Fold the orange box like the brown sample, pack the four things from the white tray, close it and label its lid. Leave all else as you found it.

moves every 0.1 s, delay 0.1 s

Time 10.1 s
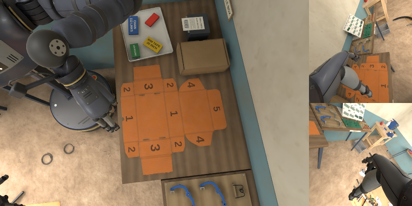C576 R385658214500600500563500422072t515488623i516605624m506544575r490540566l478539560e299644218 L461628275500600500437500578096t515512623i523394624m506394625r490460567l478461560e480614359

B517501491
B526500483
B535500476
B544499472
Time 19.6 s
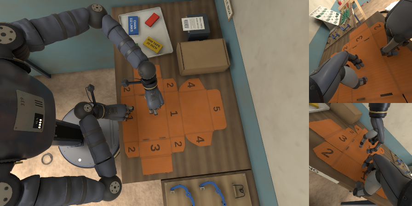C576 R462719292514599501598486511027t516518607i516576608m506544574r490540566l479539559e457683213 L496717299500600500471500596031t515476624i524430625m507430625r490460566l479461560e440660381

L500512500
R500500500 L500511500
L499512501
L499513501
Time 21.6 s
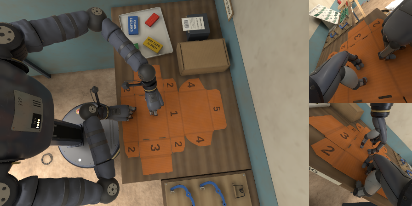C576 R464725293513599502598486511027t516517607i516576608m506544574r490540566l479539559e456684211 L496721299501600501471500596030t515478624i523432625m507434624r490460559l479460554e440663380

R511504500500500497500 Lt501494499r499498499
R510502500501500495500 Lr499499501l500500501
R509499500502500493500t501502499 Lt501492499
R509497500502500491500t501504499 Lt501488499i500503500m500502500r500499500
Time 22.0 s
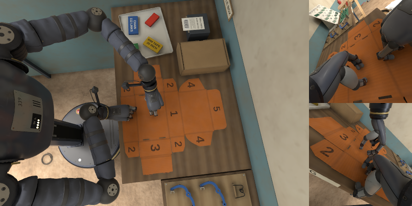C576 R465725293517599503598483512030t516514607i516576608m506544574r490540566l479539559e456684211 L496721299501600500471500596031t515479624i523432625m507433624r490459559l478459553e440663380

R510495500503500487500 Lt501486498r500499498l500499499
R510492500504500484500t501506498 Li500504500m500502500l500499498
R509490500504500482500t500506497e503497502 Lt502489499i500503500r500499498
R509489501505500482500t500507497e504496503 Lt502492499i500502500m500499500
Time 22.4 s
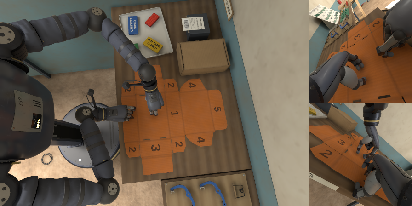C576 R466722293534594508593465512031t517514608i516576608m506544574r490540566l479539559e456684210 L497721299501600500471500596027t513476624i523432625m507435624r490458557l478458552e440663380

R512488501506500483500t500508496 Lt502494499i500501500m500498500
R513488501506499486500t499508496 Lt503497500i501500500m500497501r500501501l501501501
R514487501506499491500 L496520501500501502500t505498501i501499501r500501503l501501502
R512487500506498496500 Lt506499501m500498501r500501504l501501503
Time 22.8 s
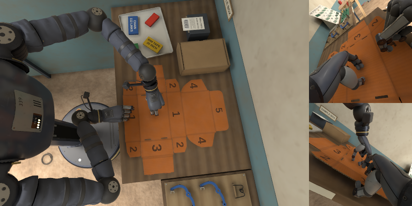C576 R468716293553583516583445510027t517518606i516576608m506544574r490540566l479539559e457683211 L497721299502600500471501596026t509474623i523433624m507433625r490458557l478459552e439663380

R502493498502500498500 Lt506500501i501498501l501501503
R488501495497502500500t500499500e487515500 Lr500501503
R486508483495502506500t500496502e478521484 Lt506500501r500501503l500501502
R495514469495502513500t500495502e481511466 Li500497501
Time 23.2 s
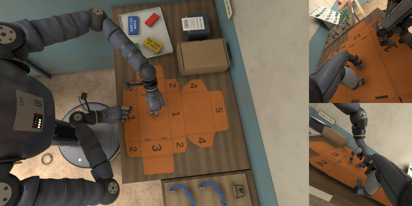C576 R465714292554583516583445510023t516522605i516576608m506544574r490540566l479539560e455685209 L497721299502600500471501596026t509474623i523434624m507432625r490459562l479460556e439663380

R503517461495502516500e489497458 Lt506501501m500499500l500500502
R505518462495501516500e494490460 Lr500500501
R505516467495501515500e496488465 Lr500500501
R504513474496501512500e496489473
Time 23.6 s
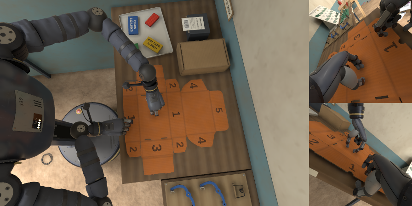C576 R465722276534594508593465511027t516518606i516576608m506544574r490540566l479539560e450686193 L497721299502600500471501596027t509475623i523434624m507432625r490459564l478460558e439663380

R503507486498500507500 Lt506500501
R502503495 Lt506499501
hold
Lr500500499
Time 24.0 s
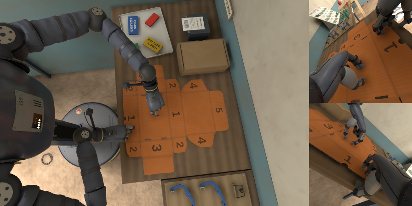C576 R465724270526596506596473512027t516517606i516576608m506544574r490540566l479539560e448682186 L497721299502600500471501596027t509475623i523434624m507431625r490459564l479460558e439663380

Ll500500499
hold
R503502500
R504503501
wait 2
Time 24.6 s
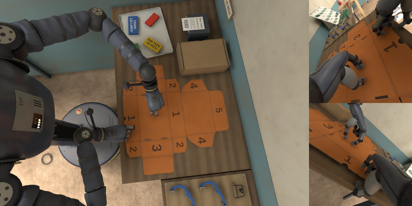C576 R465724270526596506596473512027t516518606i516576608m506544574r490540566l479539560e448682186 L497721299502600500471501596027t509475623i523434624m507431625r490459563l478460557e439663380

R508502501500501500500
R514503501
R516503502500501500500
R516504502500501500500
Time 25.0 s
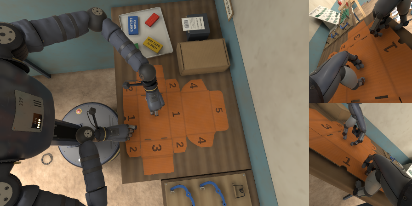C576 R468724271527596505596473511027t516518606i516576608m506544574r490540566l479539560e449682186 L497721299502600500471501596027t509475623i523434624m507431625r490459563l478460557e439663380

R516504501
R517503501500501498500
R516501500502501492500e502498499 L496520502
R512499500504500486500
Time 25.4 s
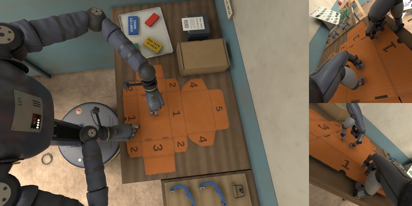C576 R472724271528596505595472510030t515515607i516576608m506544574r490540566l479539560e450681186 L497721299502600500471501596027t508475623i522434624m507431625r490459563l478460557e439663380

R509496500504499483500t501504499
R508494501505499482500
R510491501506499484500t501505499
R511488501507498488500t501504499 Lt508500501r500500501l501500501
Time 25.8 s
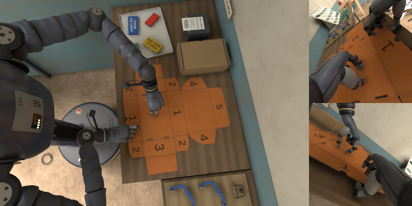C576 R474721271548587512586450509028t516517607i516576608m506544574r490540566l479539560e448682185 L497721299502600500471501596027t507475623i522434624m507431625r490459563l478460557e439663380

R512483501507497494500t501503499e503489490
R515480501508496499500e506483487
R520482502507495504500e507479484
R523486502506494508500e507477484
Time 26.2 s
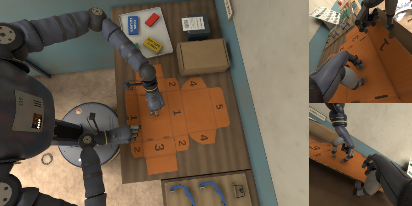C576 R478714272553581524582444508027t517518607i516576608m506544574r490540566l479539560e449679181 L498721299502600500471501596027t508475623i523434624m507431625r490459564l479460558e439663380

R525491503504493512500t499502499e508474484 Lt507499501
R523494502503493515500e508473486 Lr500500499l500500499
R519491501501493514500
R513485499500492512500
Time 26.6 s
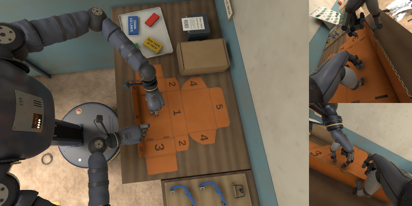C576 R486710273535588532590459514026t518518606i516576608m506544574r490540566l479539560e452669175 L498721299502600500471501596027t508475623i523434624m507431625r490459564l479460557e439663380

R507479498499492509500t498501499 Lr500500499
R503478497499493506500
R502485499499496504500t498501499
Rt500499500
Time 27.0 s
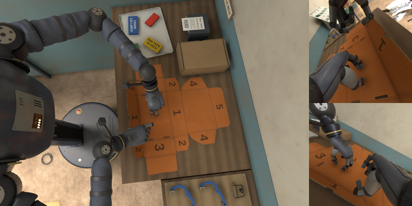C576 R487702272522592534592470524025t515519606i516576608m506544574r490540566l479539560e454657169 L498721299502600500471501596027t508475623i523434624m507431625r490459563l479461557e439663380

R501500500500499501500
R501501500
hold
R502502498500500500500t500495503i499504503
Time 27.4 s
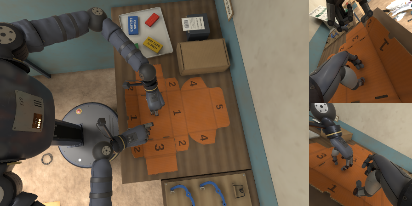C576 R487701273521592534592470524026t516518606i516576608m506544574r490540566l479539560e454657169 L498721299502600500471501596027t508475623i523434624m507431625r490459563l479461557e439663380

R502501487501497498500t499491511i498512515
R502501474503493496500t500486517i499514517e474486467
R502501460504489494500t499487514e459479455 Lt507498501i501498501m500501500l500500499
R503500451505486493500t502491508i500505504e446476452
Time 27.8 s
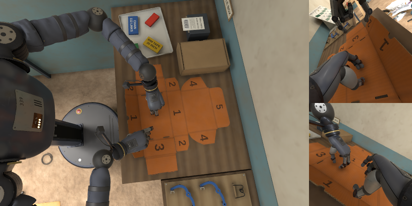C576 R487701265522590538589465530045t516507620i515590624m506544574r490540566l479539560e448654162 L498721299502600500471501596027t508475623i523434624m507431625r490459563l479461557e439663380

R502500447505485492500t501497502e440477457
R502501449505486492500t501499500i500502500e445480468
R500506464504489495500t499499500 Lt507499501i501497501
R499511479502493497500t498499500 Lm500499500
